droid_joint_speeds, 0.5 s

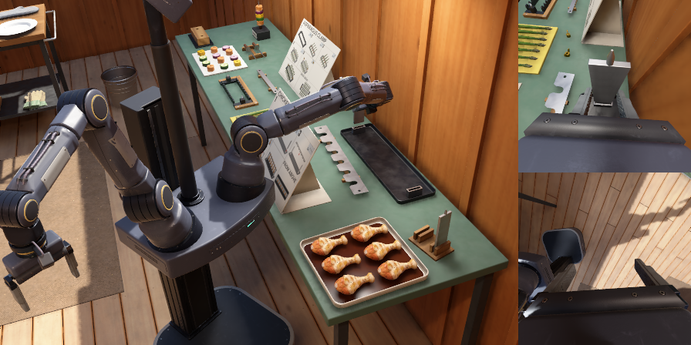R joints 52 -5 -6 85 -11 83 -59, 201 -559 398, 0 0 -100, 0 -100 0, 110. L joints 51 59 -59 57 -4 45 85, 57 836 133, -64 37 -67, 50 86 0, 45. Torso joints 582. Base. Camera 1112 -782 1247, -58 56 -59, 73 68 -8

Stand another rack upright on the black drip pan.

[0.00, 0.00, 0.00, 0.00, 0.00, 0.00, 0.00, 0.00, 0.05, 0.15, 0.00, -0.07, 0.02, -0.04, 0.09, 0.68, 0.000, 0.000, 0.000, 0.000]
